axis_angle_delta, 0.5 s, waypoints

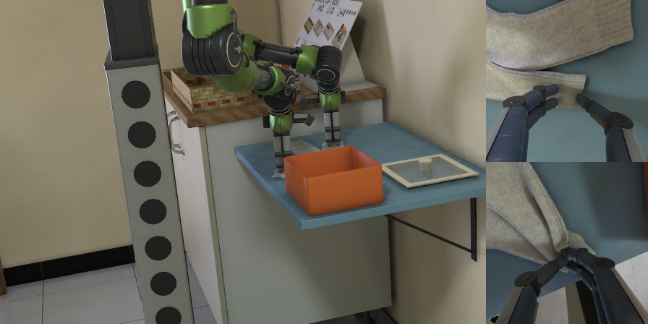R 222 49 22, -2 -10 -100, -20 -98 10, 0, tips 0 -7 146, 12 4 147, -12 4 148. L 389 222 26, 1 0 -100, 20 98 0, 24, tips 0 21 146, 12 -20 147, -12 -20 147. Base. Camera -41 -1773 611, 8 95 -30, 99 -12 -10

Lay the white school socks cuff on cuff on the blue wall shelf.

right position: 0.0 0.0 0.0; thumb: 0.0 2.7 -1.6; index: 0.0 -2.1 -1.2; middle: 0.0 -2.3 -1.3
left position: -0.3 -0.3 -1.2; rotation: 0.00 0.01 1.00 3.0; gripper: 2.4; thumb: 0.0 0.0 0.0; index: 0.0 -0.1 0.0; middle: 0.0 0.0 0.0
base: 0.0 0.0 0.0
